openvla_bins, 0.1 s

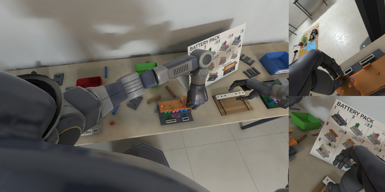R 467 -12 645, -33 37 87, -47 -86 20, 40, tips 15 19 124, 23 75 125, 6 74 125, -10 40 66, -21 39 59. L 225 40 639, -1 42 91, -14 -90 42, 0, tips 14 -38 124, 23 -53 124, 6 -51 125, -10 -43 56, -22 -42 51. Base. Head 22 62. Camera 1557, 0 -47 -88

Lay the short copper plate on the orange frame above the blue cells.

128 128 128 128 128 128 108 128 128 128 128 128 128 128 128 128 128 128 128 128 128 128 128 128 128 128 128 128 0 128 128 128 128 128 128 128 128 128 128 128 128 128 128 128 128 128 128 128 128
